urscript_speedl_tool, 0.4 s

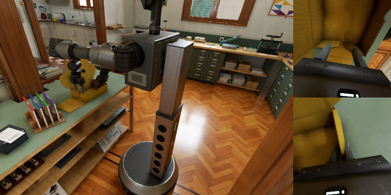R -392 642 1233, -38 91 17, 46 3 89, 19. L -495 596 1040, -1 100 0, 87 1 -50, 65. Base. Camera 1479, 3 52 85, 100 -5 0

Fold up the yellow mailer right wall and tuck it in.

speedl(in_tool([0.002, 0.018, 0.003, -0.05, 0.06, -0.01]), a=5) # right
rq_move(234) # right
speedl(in_tool([0.000, 0.000, 0.000, 0.00, 0.00, 0.00]), a=5) # left
rq_move(100) # left
set_base([0.000, 0.000, 0.003])
